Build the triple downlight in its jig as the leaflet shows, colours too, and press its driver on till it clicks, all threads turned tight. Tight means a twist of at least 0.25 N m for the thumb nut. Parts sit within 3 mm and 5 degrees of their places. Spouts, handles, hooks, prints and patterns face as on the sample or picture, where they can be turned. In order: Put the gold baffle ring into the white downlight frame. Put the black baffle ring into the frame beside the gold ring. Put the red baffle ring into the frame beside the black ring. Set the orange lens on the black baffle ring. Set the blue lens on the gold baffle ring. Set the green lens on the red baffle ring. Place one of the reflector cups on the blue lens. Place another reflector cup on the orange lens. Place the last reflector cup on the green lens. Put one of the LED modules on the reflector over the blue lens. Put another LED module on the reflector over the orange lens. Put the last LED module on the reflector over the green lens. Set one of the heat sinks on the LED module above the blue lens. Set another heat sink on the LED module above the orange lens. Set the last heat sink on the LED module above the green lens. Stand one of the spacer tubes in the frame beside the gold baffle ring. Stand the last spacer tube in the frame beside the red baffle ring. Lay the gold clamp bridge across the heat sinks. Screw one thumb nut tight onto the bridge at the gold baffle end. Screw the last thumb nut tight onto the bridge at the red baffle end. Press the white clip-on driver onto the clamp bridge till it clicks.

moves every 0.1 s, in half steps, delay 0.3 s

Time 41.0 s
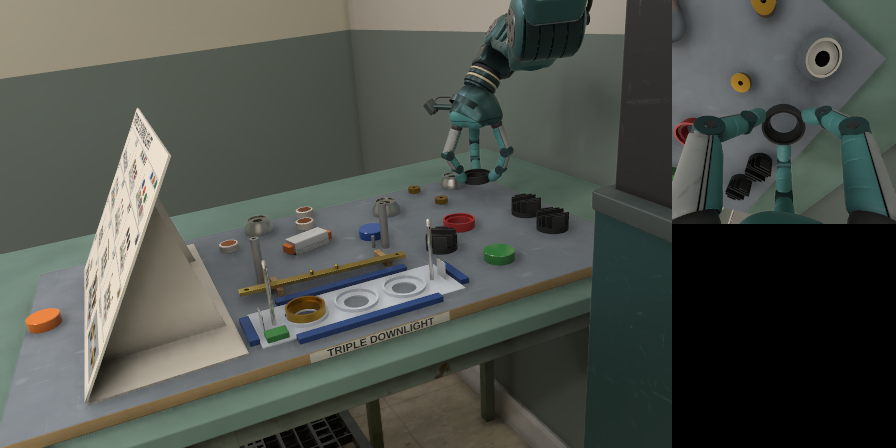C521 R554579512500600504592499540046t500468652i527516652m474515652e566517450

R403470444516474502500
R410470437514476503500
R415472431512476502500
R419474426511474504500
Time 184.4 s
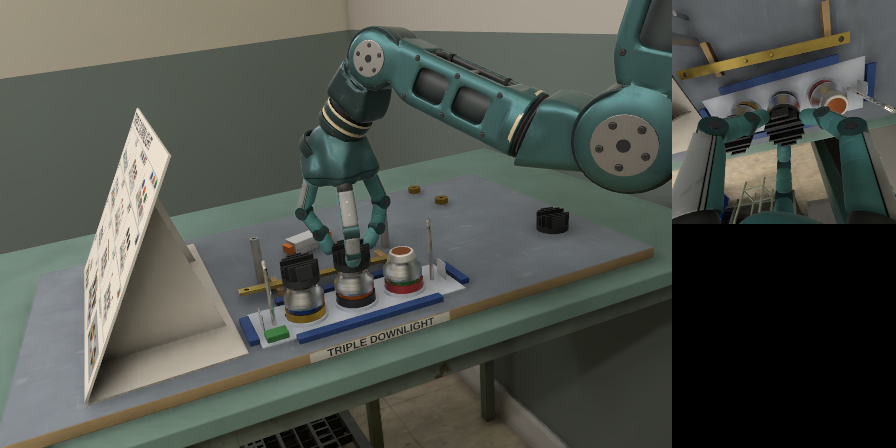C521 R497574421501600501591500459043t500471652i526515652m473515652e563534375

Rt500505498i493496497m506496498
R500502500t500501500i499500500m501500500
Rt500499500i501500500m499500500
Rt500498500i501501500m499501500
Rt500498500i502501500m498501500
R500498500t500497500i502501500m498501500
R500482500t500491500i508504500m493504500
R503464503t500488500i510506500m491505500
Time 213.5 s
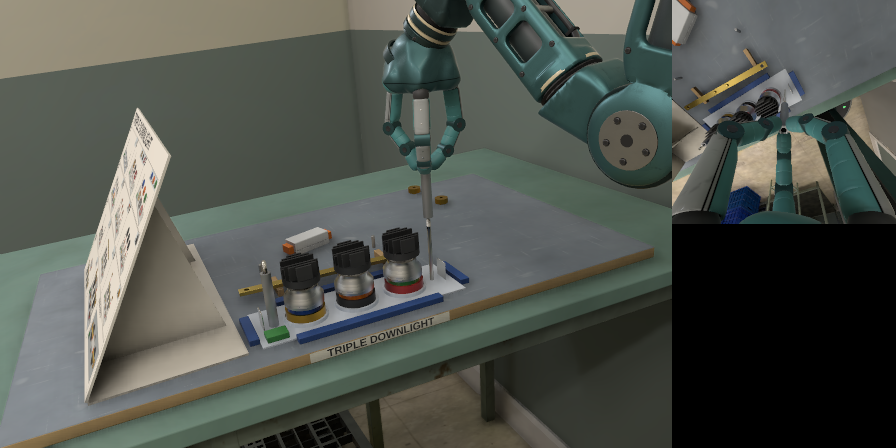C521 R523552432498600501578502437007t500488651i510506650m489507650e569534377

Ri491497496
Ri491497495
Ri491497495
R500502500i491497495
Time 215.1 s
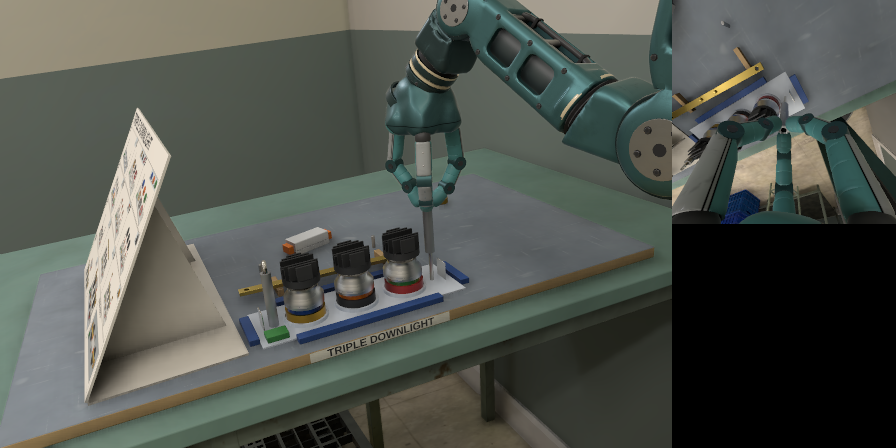C521 R523565432498600501578502437007t500488651i510506650m489507650e573535371

R500524500i491498495
R500522500t499506497i491498495
R500518500t499506497i491498496m510493494
R500512500t499506497i491498496m510493494
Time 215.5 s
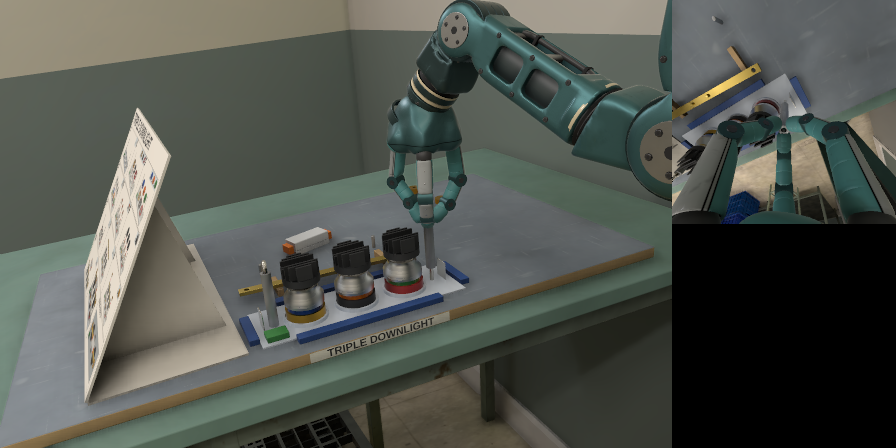C521 R523571432498600500578502437008t500488651i510506650m489506650e574536369

Rt499506497i491498496m510493494
R500502500t499506497i491498496m510493494
Rt499506497i491498496m510493494
Rt499506497i491498496m510493494
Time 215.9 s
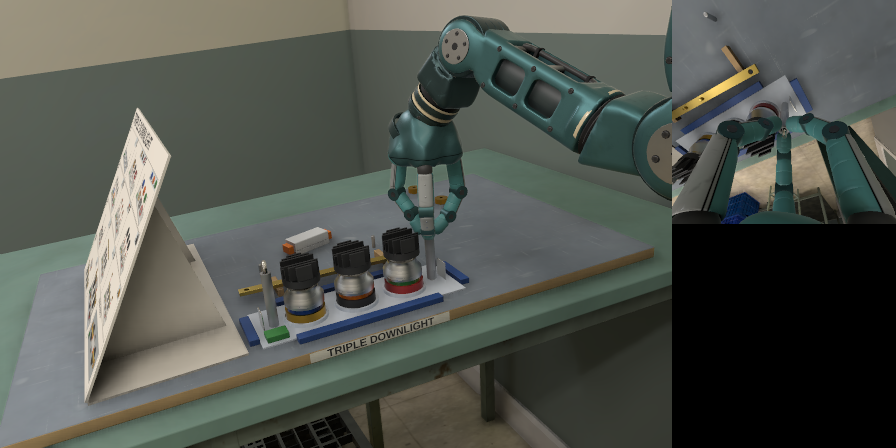C521 R523574432498600501578502437008t500488651i510506650m489506650e575536369

R500500500500500498500t499505498i493498497m508495496
Rt500502499i498499499m503498499
R500502500t500499500i501500500m499500500
Rt500499500i501501500m499501500
Rt500498500i502501500m498501500
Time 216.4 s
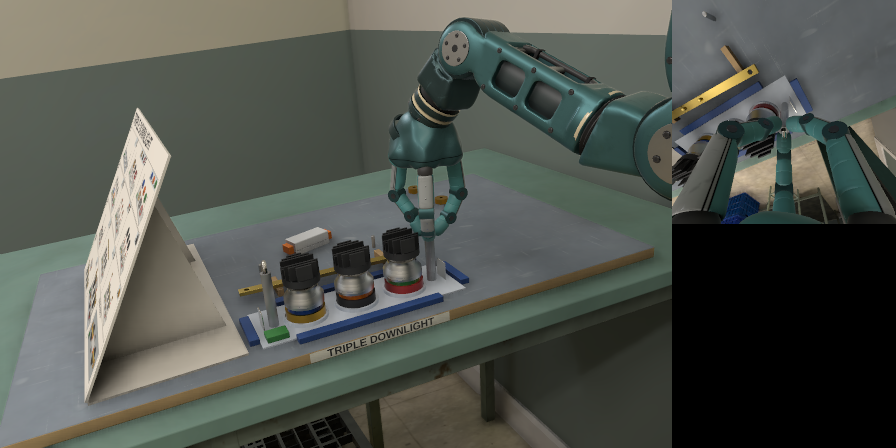C521 R523574432499600501578501437008t500488651i510506650m489507650e575536369

R500500500t500497500i502501500m498501500
R500496500t500493500i505503500m495503500
R500486500500496500500t500487501i511506501m489506501
R498472500500492502500t500482501i516509501m484509501
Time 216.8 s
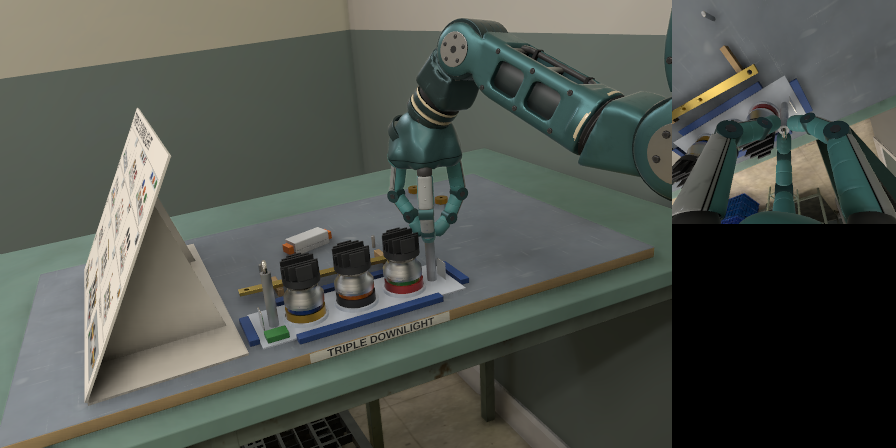C521 R524575432499600501578501437012t500486651i512507650m487508651e575536369

R496462501500484502500t500480501i518511502m482510502
R489458502501476502500i514508501
R479454503501468502500
R468454503500464500500
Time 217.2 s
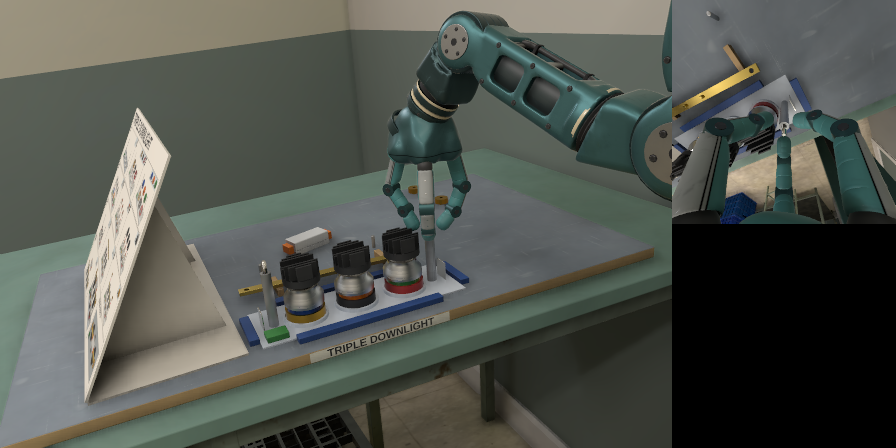C521 R523571432498600501580502440040t500471652i523514651m475514652e574535370

R456460504500462500500
R448468504500462502500
R443478505501462502500
R441484506501462502500
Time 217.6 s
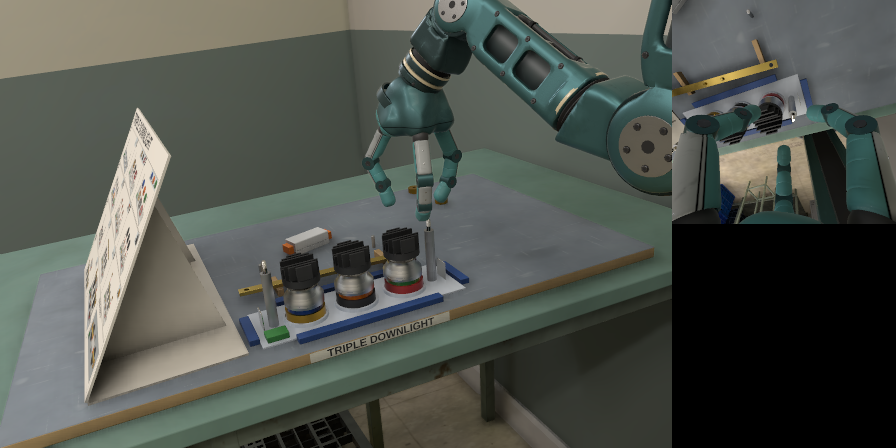C521 R518561432497600501592503460063t500460652i534520652m466520653e569534378

R439490506501462502500
R439494506501464504500
R441498504501464502500
R441498506501462502500
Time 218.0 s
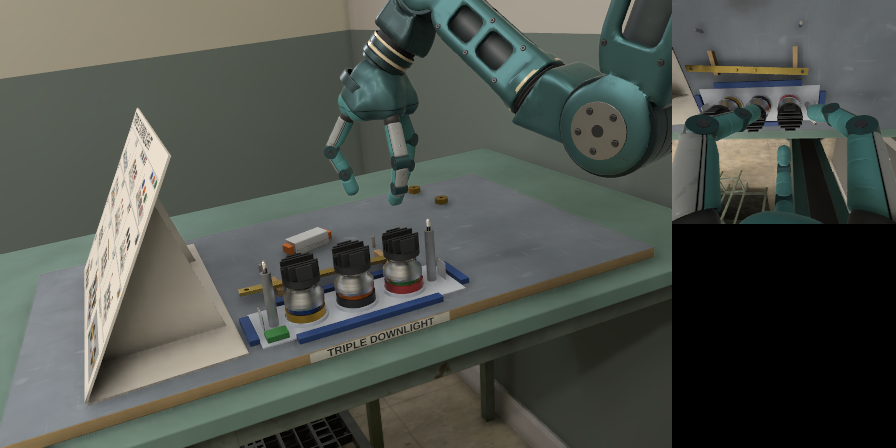C521 R506557433496600501599504487063t500460652i535520652m465520653e561531386

R439500506501462502500
R439500506501464502500
R439500506503462503500
R441498506503464505500
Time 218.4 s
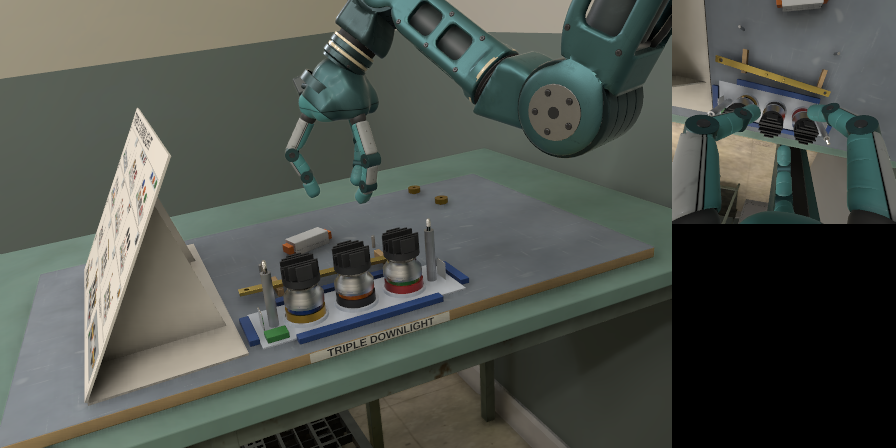C521 R494557434494600501599506514063t500460652i535520652m465520653e553527392

R450500504501468504500
R460500503501476502500
R473500502502484500500
R481498502502488500500
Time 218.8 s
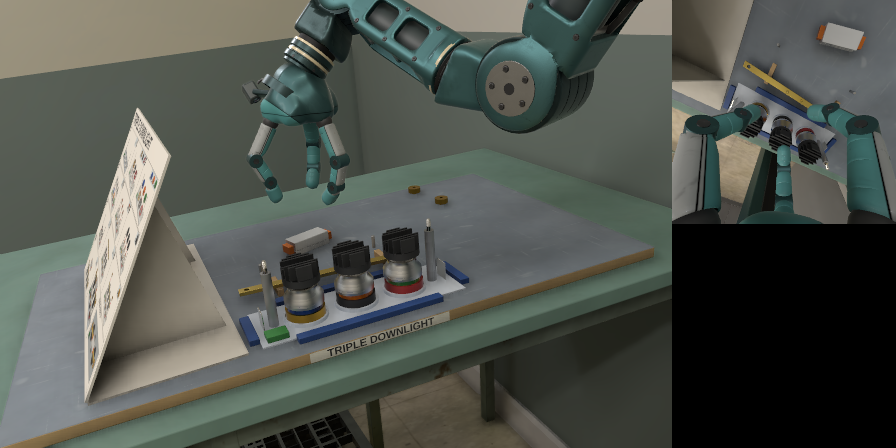C521 R481557435492600501591507540063t500460652i535520652m465520653e544521398

hold
R498500500
hold
hold
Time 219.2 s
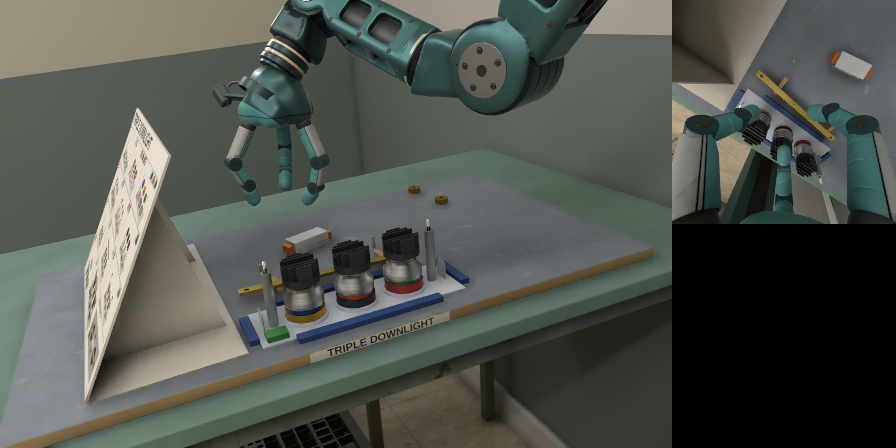C521 R475556436492600501586507550063t500460652i535520652m465520653e541518400

R502504500
R500518500e502518500
R500536500e500536500
R500548500e500548500
R500550500e502548499
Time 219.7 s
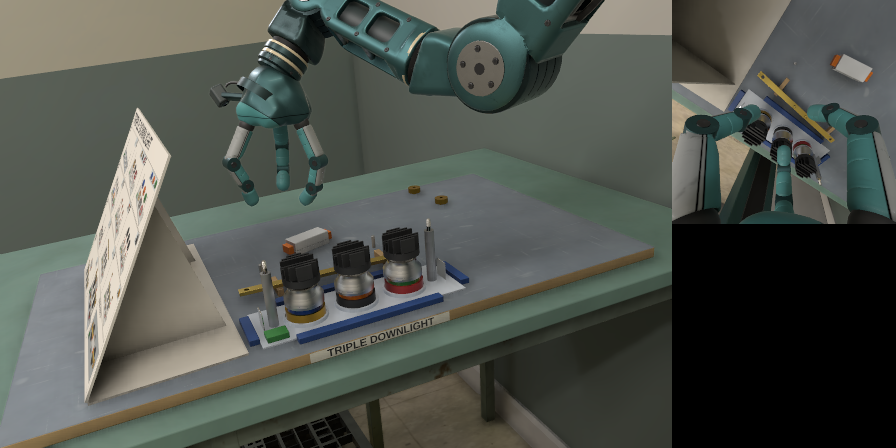C521 R475557436491600501586507550063t500460652i535520652m465520653e541520400

R500550500e502546499
R500540500e500542500
R500524500e500532502
hold
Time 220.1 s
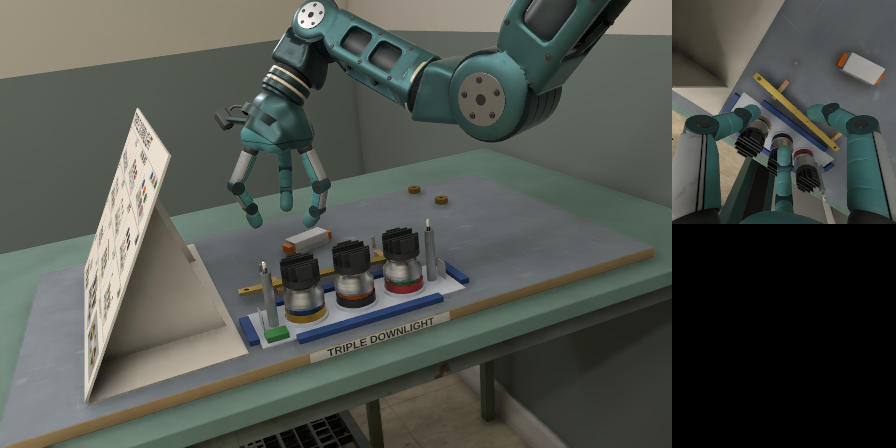C521 R475567436491600501586507550063t500460652i535520652m465520653e541530400

hold
hold
hold
hold
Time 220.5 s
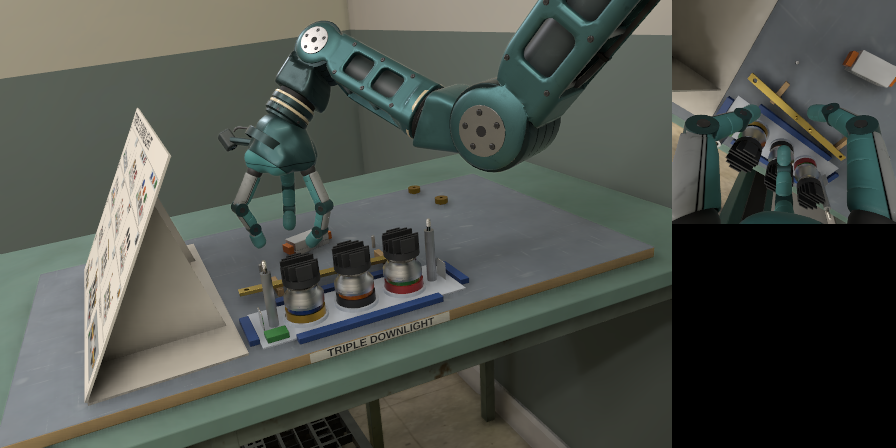C521 R475572436491600501586507550063t500460652i535520652m465520653e541534400

Rt500489501i497498501m503498501
hold
Rt500489501
Rt500490500i496498501m503498501
Rt500491499i496498500m503498501
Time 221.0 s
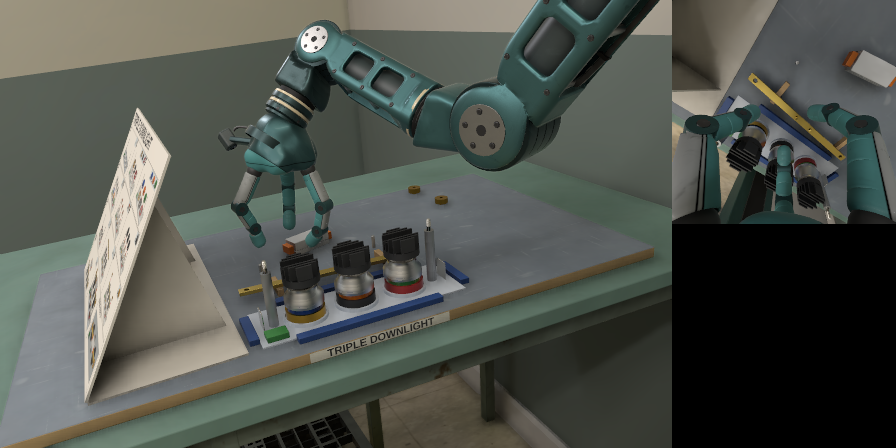C521 R475572436491600501586507550065t500455653i534519653m466519653e541534400

Ri496497500
Ri495497500m504498501
Ri495497500m504498500
Ri495497500m505497500
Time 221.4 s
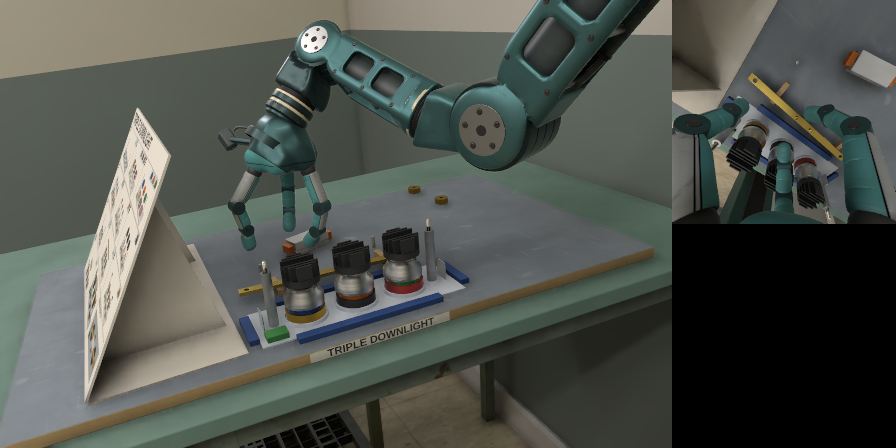C521 R475572436491600501586507550068t500443653i530517653m470517654e541534400

Ri495497499m505497499
Ri496497499m505497499
Rm505497499
R500504500m510494498
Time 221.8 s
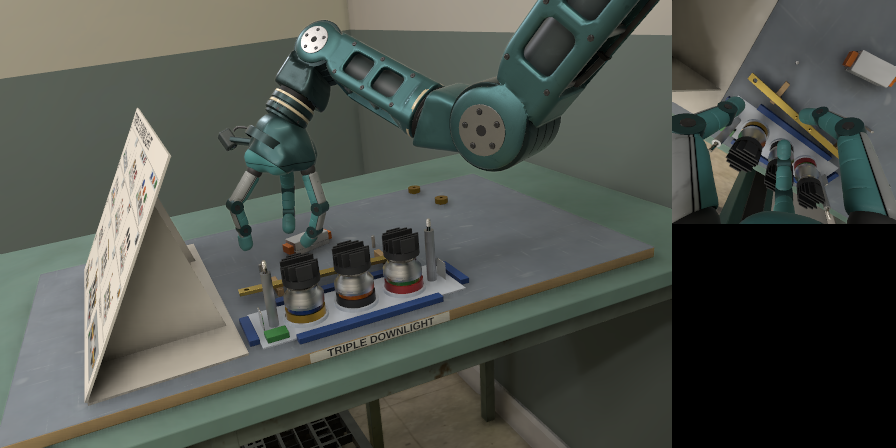C521 R475572436491600501586507550061t500441652i524514653m474515655e541534400

R503528497
R505556495
R505570495500500502500
R500568498500500502500
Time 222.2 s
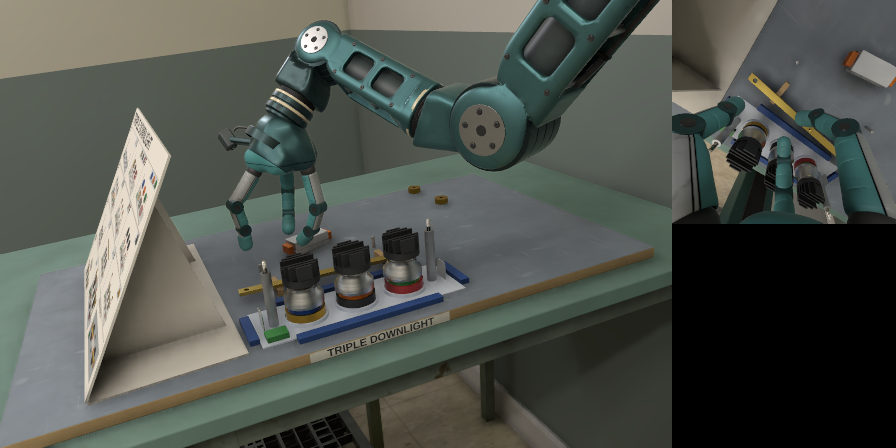C521 R475572436491600501586507550053t500441652i521512653m482511653e542534400

R500550500
R500530500
R500514502
R500506500
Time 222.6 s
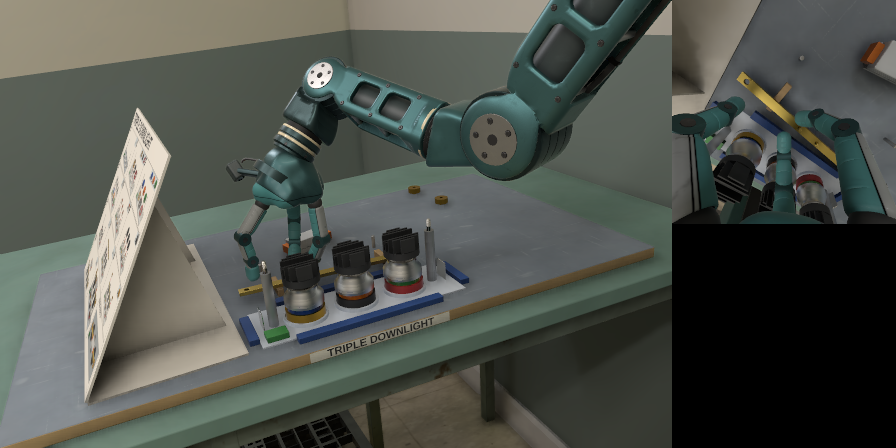C521 R476586435491600500586508550049t500441652i521512653m486508652e544536398

R499502504
R499502506
hold
hold
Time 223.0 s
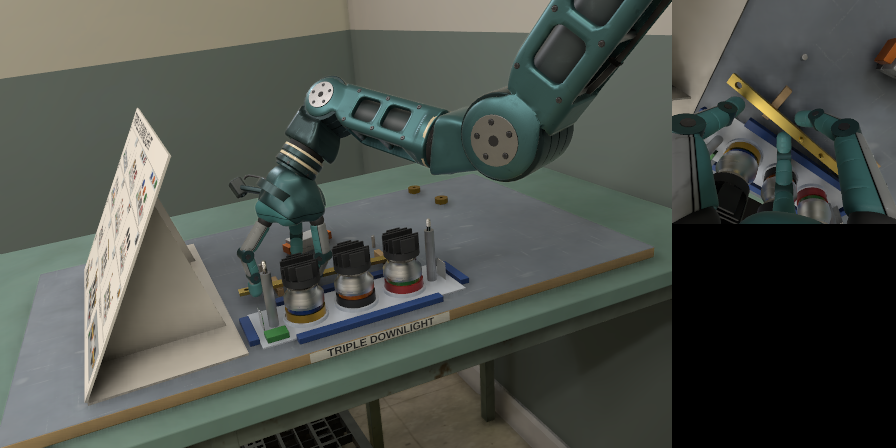C521 R476589435491600500586508550049t500441652i521512653m486508652e544536398

hold
Ri491495500
Ri490494500
Ri490494500
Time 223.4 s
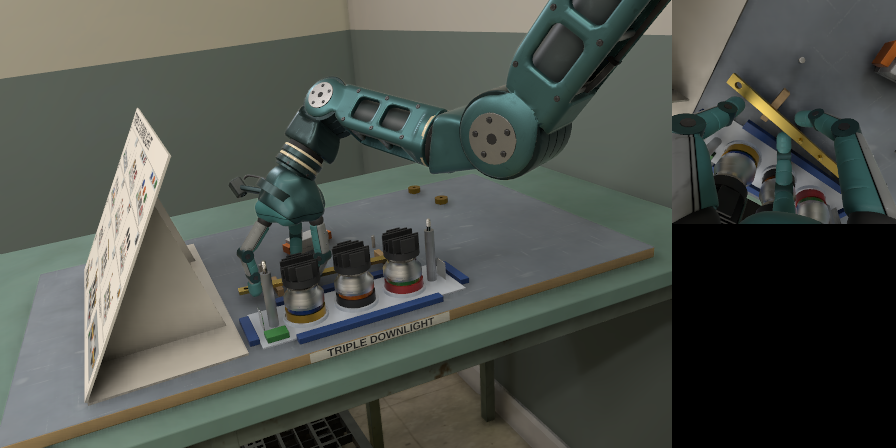C521 R476589436491600501586508550049t500441652i521512653m486508652e543536398

Ri488493498
Ri488493497
Ri487492496
Ri486492494m503498499
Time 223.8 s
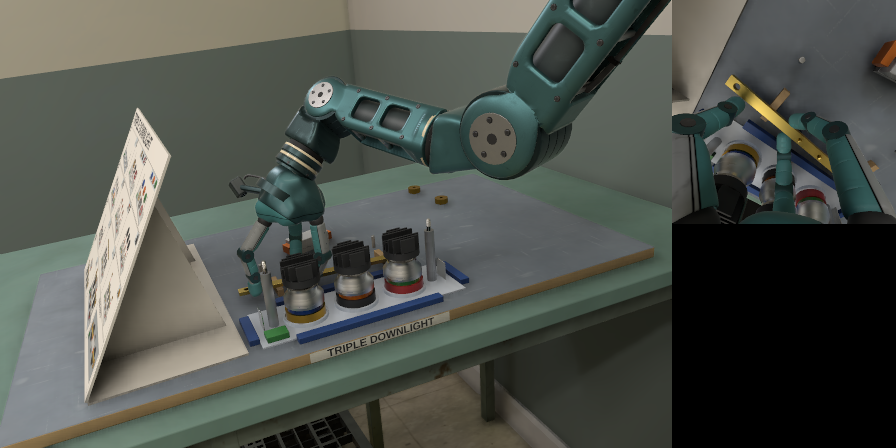C521 R476589436491600501586508550044t500441652i513507654m485508653e543536398

Rm505497498
Rm507496497
Rm509495496
hold
hold
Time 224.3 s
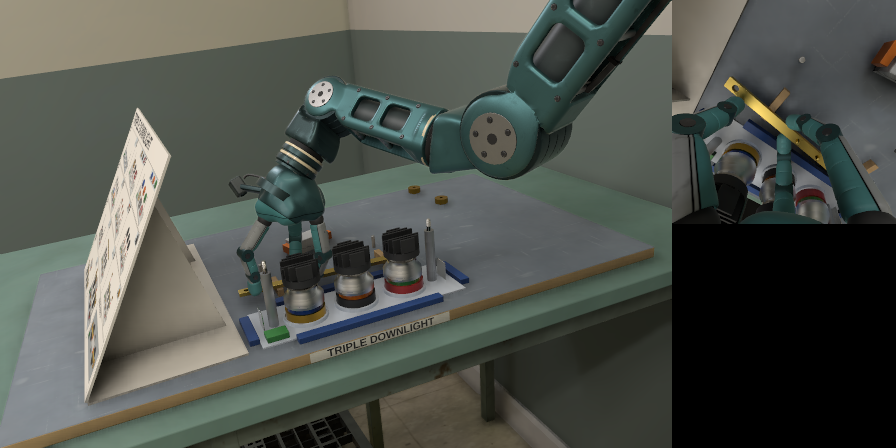C521 R476589436491600501586508550043t500440652i510506655m484509653e543536398

R500498500
R500492500
R500486500
R500482500
hold
R500494500
hold
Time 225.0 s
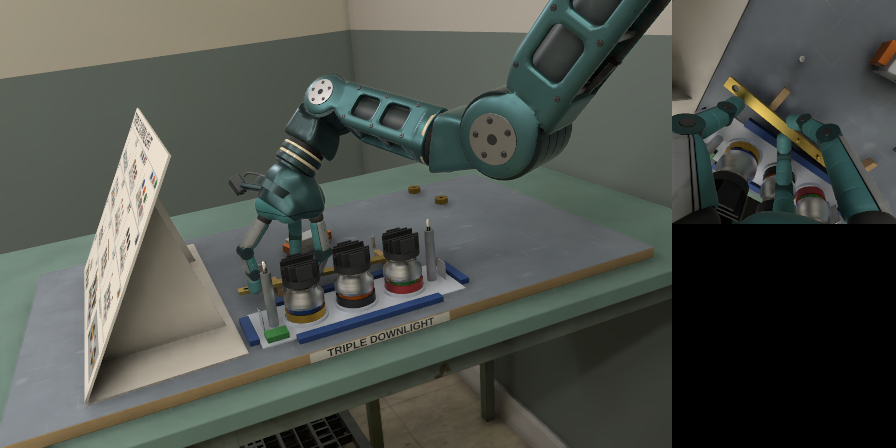C521 R476587436491600500586508550043t500440652i511506655m485509653e543536398

hold
R500480500
R500460498500500498500
R504438493
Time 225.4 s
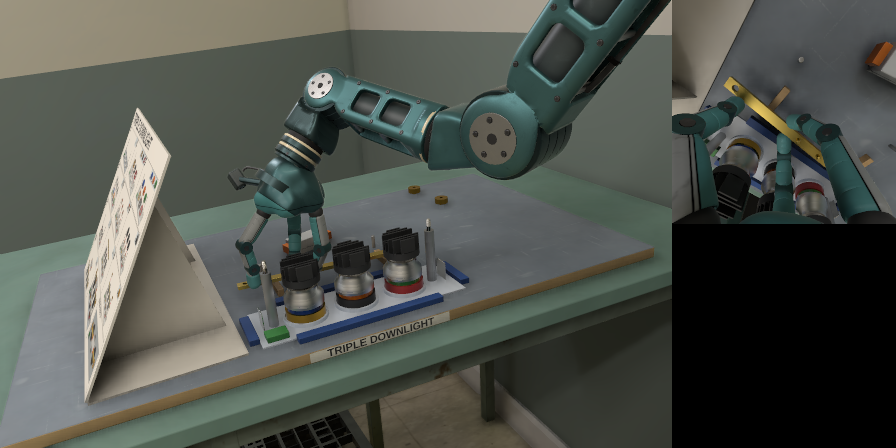C521 R476586436491600500586508550043t500440652i511506655m485509653e543536398

R511426482502498499500
R522420462502496499500
R534424445501492496500
R538448437501492496500
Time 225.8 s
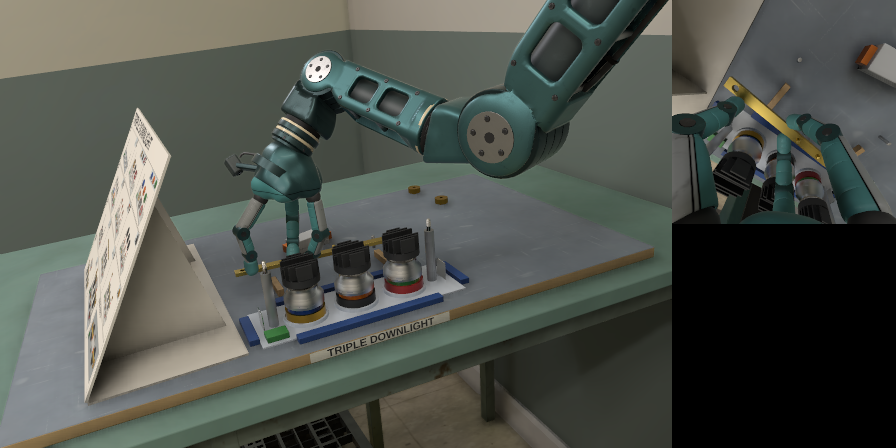C521 R476577435491600501586507551043t500440652i511506655m485509653e543535398

R538474439500494498500
R528494451500496498500
R521500466500496498500
R511504482
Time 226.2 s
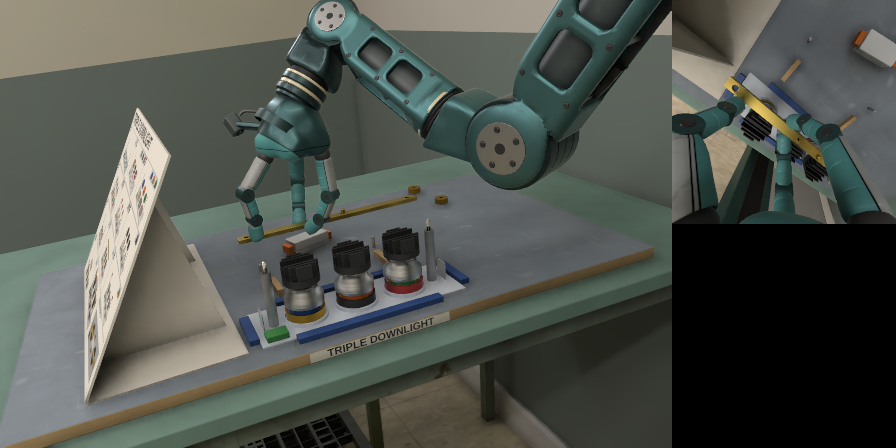C521 R483564424492600502584505555043t500440652i511506655m485509653e546539393

R504504491
R500504498
hold
hold
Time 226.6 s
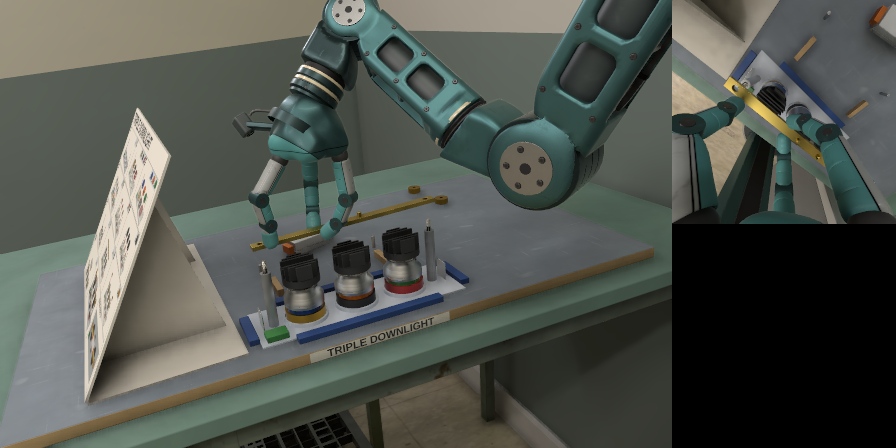C521 R487564417493600503582504557043t500440652i511506655m485509653e549541389

hold
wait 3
R502506500501502502500
R502512499502502507500
R502514499503502505500
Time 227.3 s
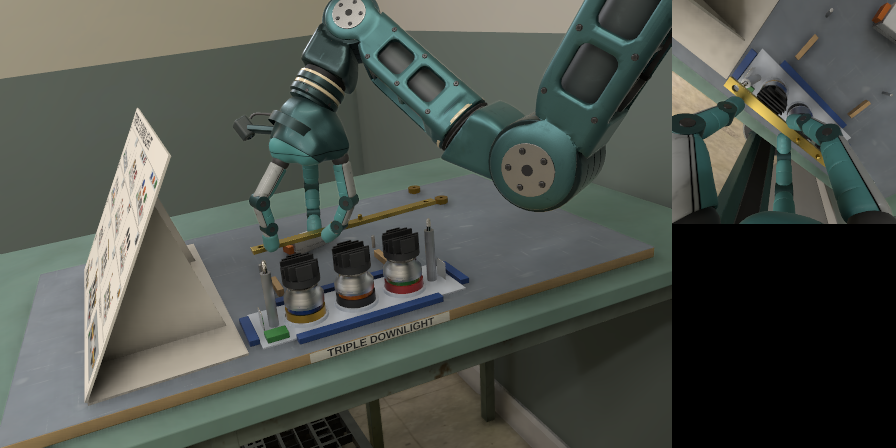C521 R487564417493600502582504557043t500440652i511506655m485509653e549541389

R502514499
R500514500
R500514500
R500510500
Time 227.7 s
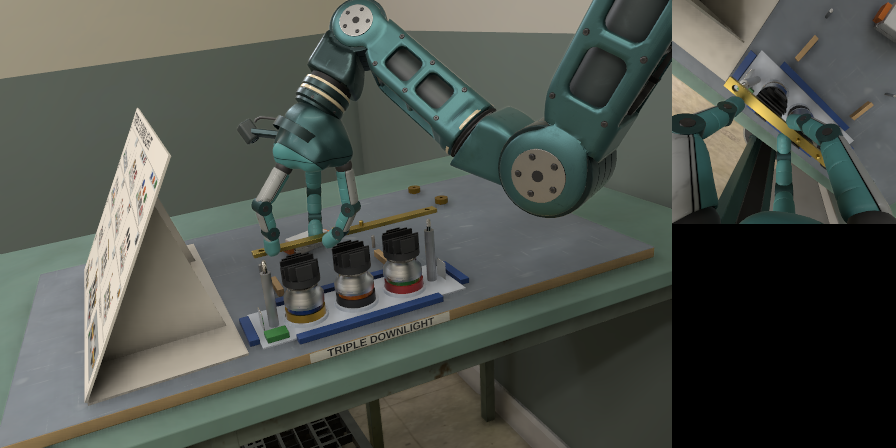C521 R487567417490599504583506555043t500440652i511506655m485509653e551543387

R500508500
R500504500
hold
hold
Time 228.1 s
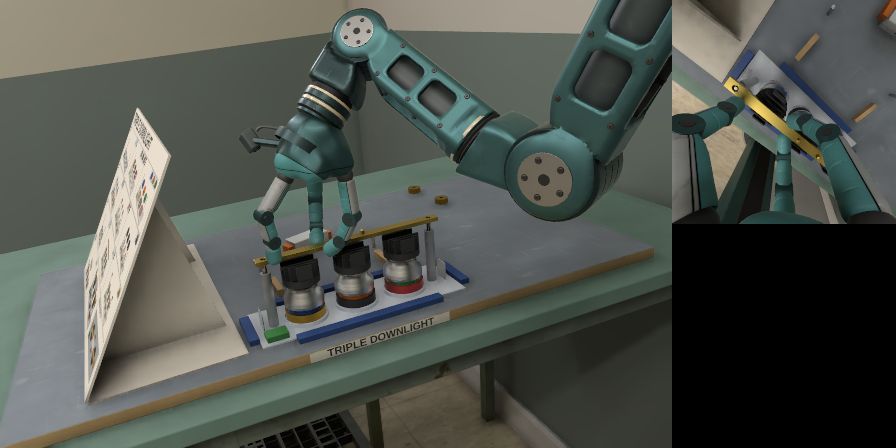C521 R487569417490599504583506555043t500440652i511506655m485509653e552543387

R500504498
R500506498
R500508500
R500506500
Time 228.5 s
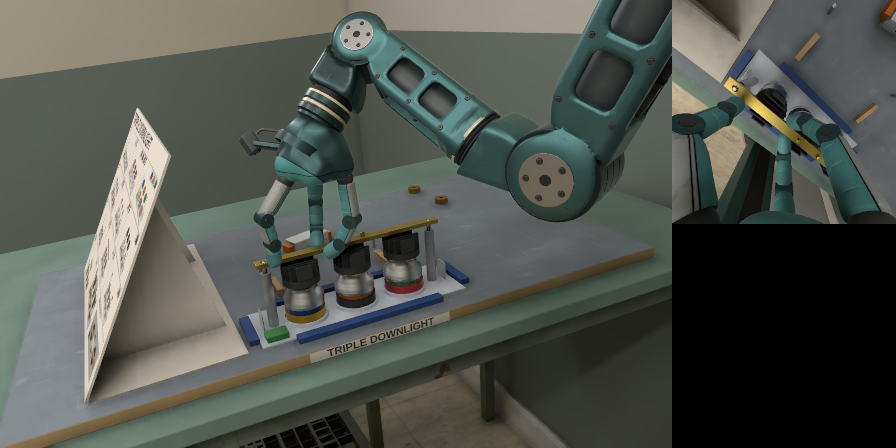C521 R487570417490599504583506555043t500440652i511506655m485509653e552544386

R502506500
R502504500
R500502500
hold
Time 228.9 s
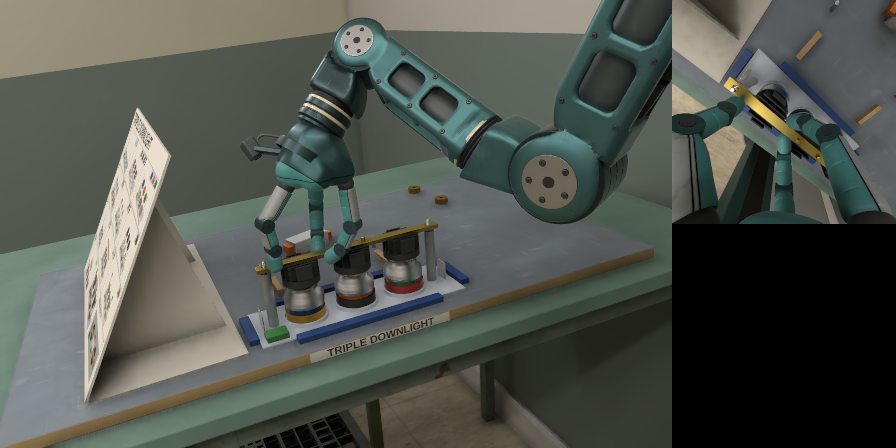C521 R487572417490599504583506556043t500440652i511506655m485509653e553544386

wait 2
Ri509505500m503498498
Rm504497498
Ri509505499m506497497
Ri506503500m506496497
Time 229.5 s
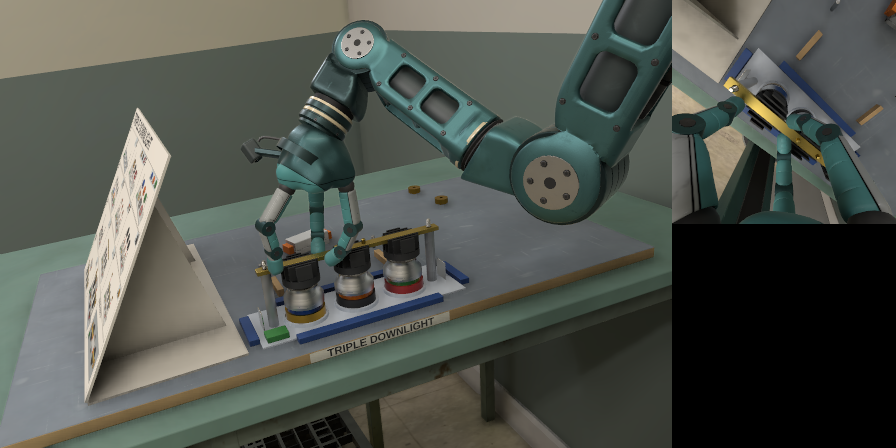C521 R487572417490599504583506555043t500440652i511506655m485509653e553544386

R500500502i500500501m506496497
Ri497498501
Rm504498499
R500500502i497498500m503498499
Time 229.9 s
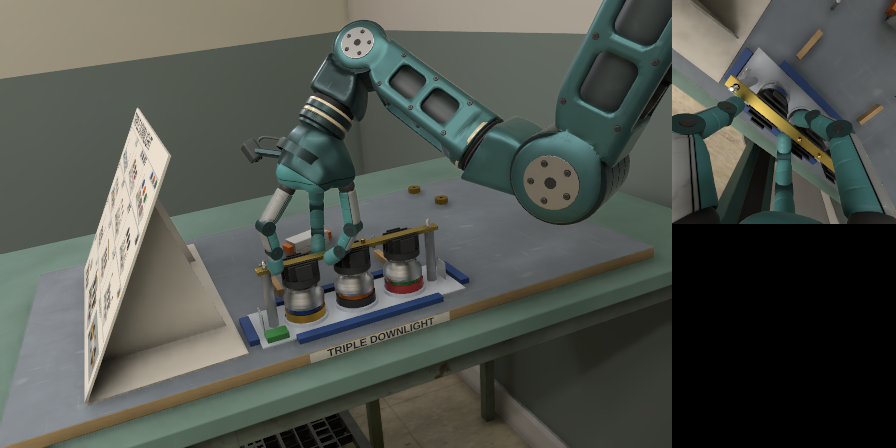C521 R487572417490599504583506555048t500440652i520511655m487508652e553544386

Rm502499500
Rm501500500
Rm500500501
Rm499500500
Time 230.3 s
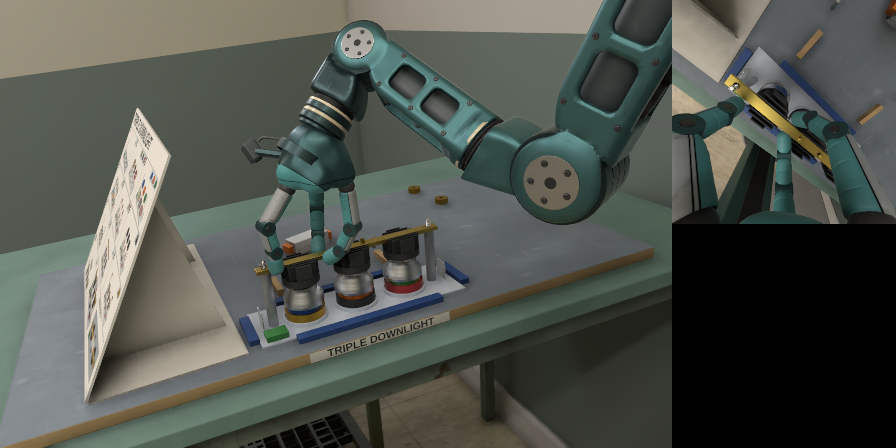C521 R487572417490599504583506555046t500440652i516509656m486508653e553544386

hold
R500500498m499500498
R501500496
R503496497m500500498
R502490499m501500500
R500480500i501500499m500500501
R500472500i501501498
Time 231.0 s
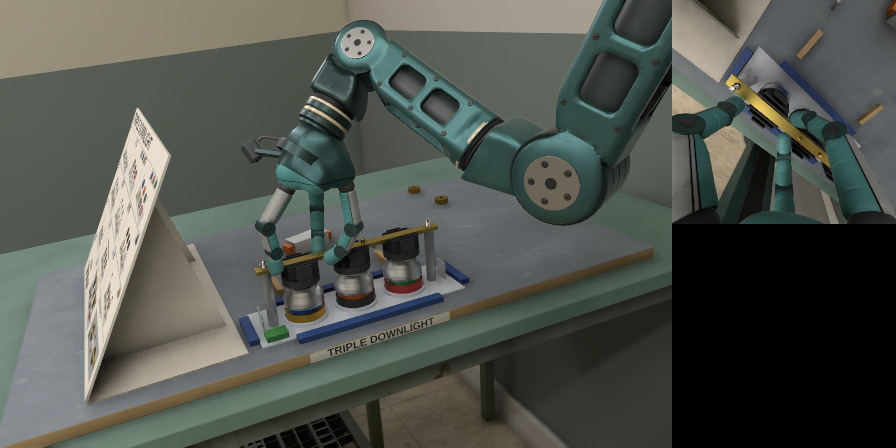C521 R487572417490599504583506555046t500440652i516509656m486508651e553544386

R500478500i502501498
Ri502501498
Ri502501499
R500500500
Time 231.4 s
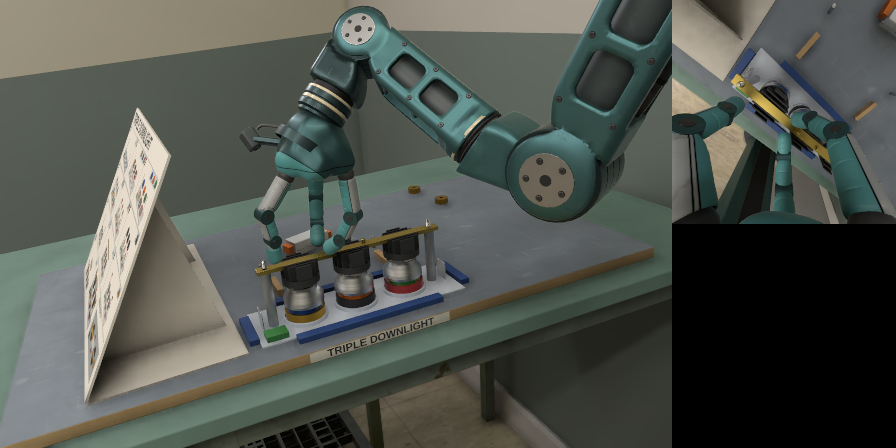C521 R487567417490599504583506555047t500440652i516509654m486508652e552543387

R500498502t500504500i511506499m487508500
R496494509505496503500t500510500i510506500m486508500
R493486521511492505500t500513500
R490478533517490508500t500512500
R490474543522486510500t500512500
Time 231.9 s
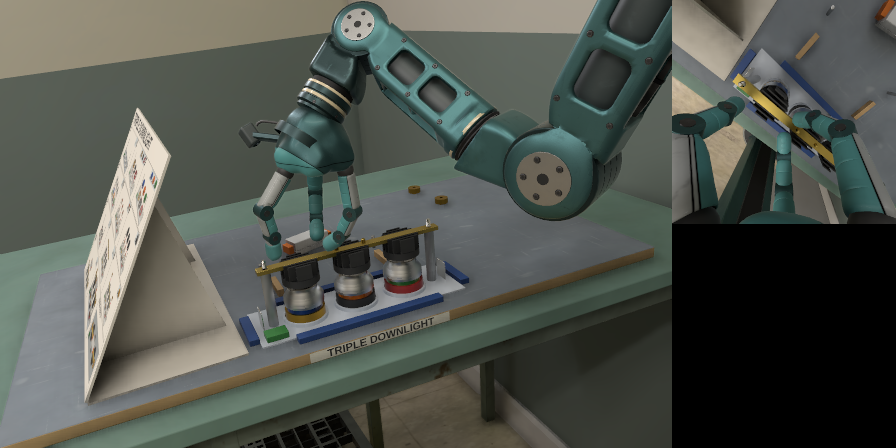C521 R487567417490599504583506556053t500442652i522512652m481511652e551543387

R489472553529480509500t500512500
R491472564537476509500t500512500
R495482571546466507500t500502499i496498498m504497499
R501496570550458504500t500501500i501500500m500500501
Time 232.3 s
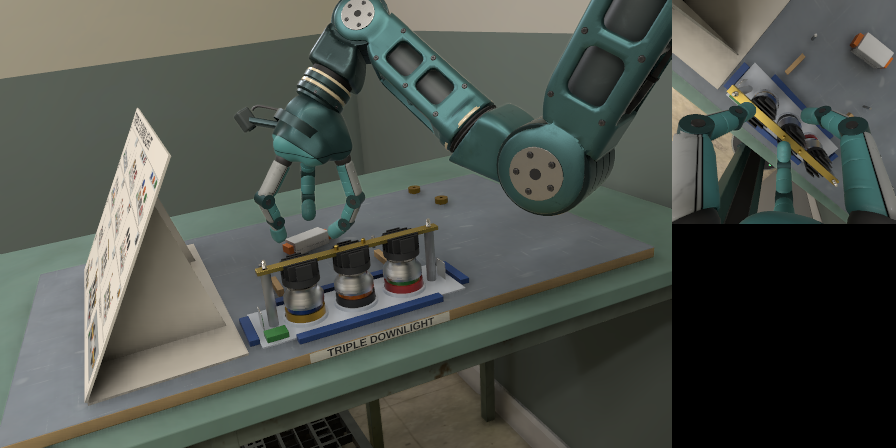C521 R485563425483597517577503564054t500458652i528516653m472516652e550542390

R507508565551454500500t500502500m499500500
R509514564552454498500
R512516561552452496500
R515518557553452494500
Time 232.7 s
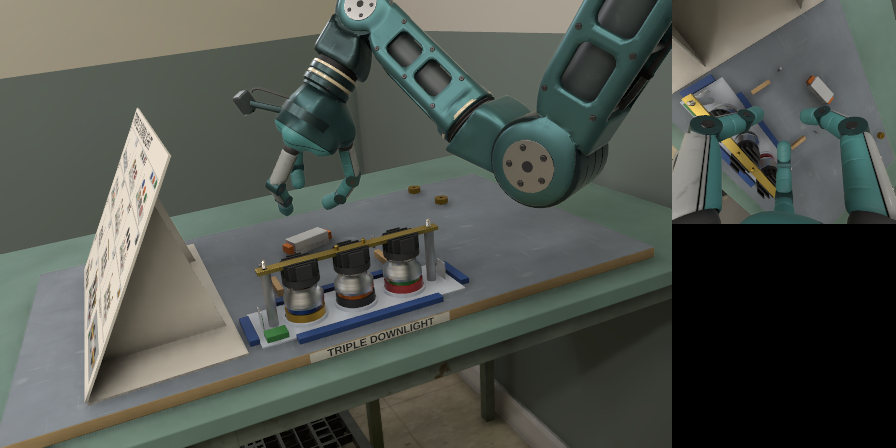C521 R484560440471587541559482579048t500464652i526515652m473515652e551542391

R516518553552452490500
R516516551550452488500
R518514552549452485500
R520514552549450483500
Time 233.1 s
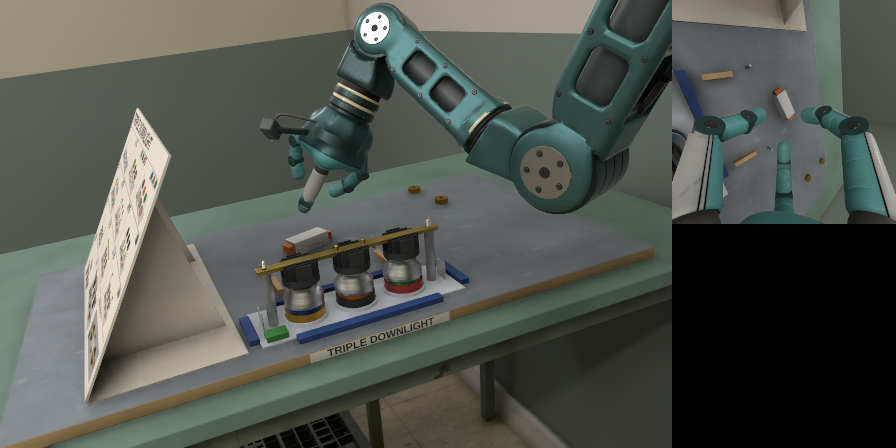C521 R486563453457569558529450581048t500467652i528516653m472516652e556544390

R523514549548450481500
R524516547545452478500
R526516545543452476500
R525512547542450471500
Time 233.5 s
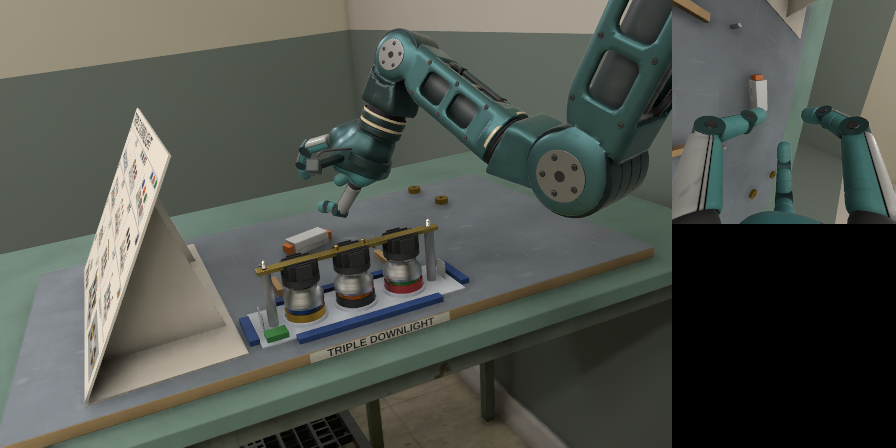C521 R490565464442553562496422563049t500467652i528516653m472516652e560545390

R528514546541450469500
R530516546537450466500
R532518545535452465500
R534516545534450463500
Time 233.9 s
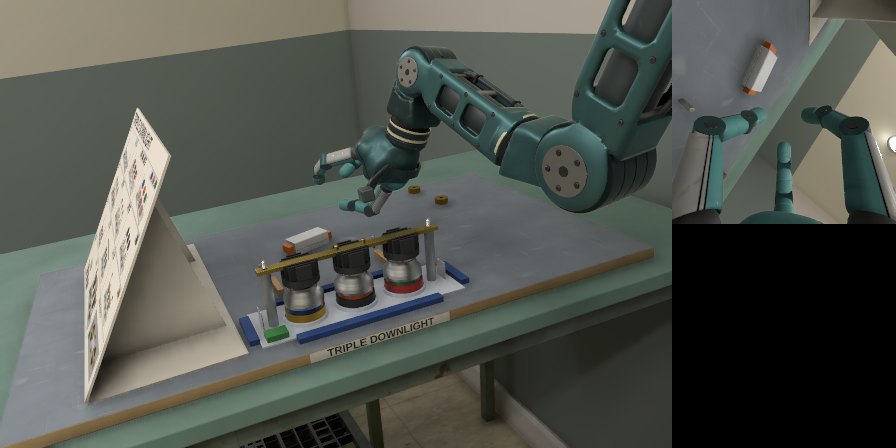C521 R495568474430547554463412529049t500467652i528516653m472516652e561544394

R535514543530450460500
R538512546526450459500
R539510544525450459500
R541508543523450456500
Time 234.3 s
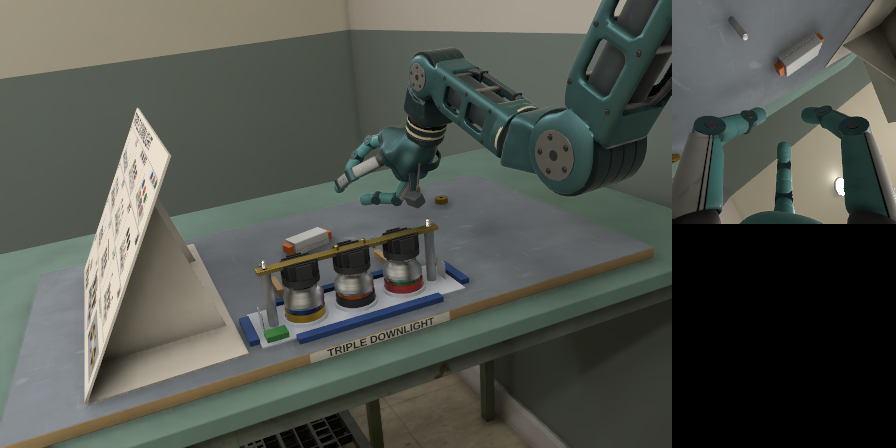C521 R502572483426554540438422490049t500467652i528516653m472516652e561541401

R543508543521450456500
R545506542517450455500
R548504540513450454500
R546502538511450453500
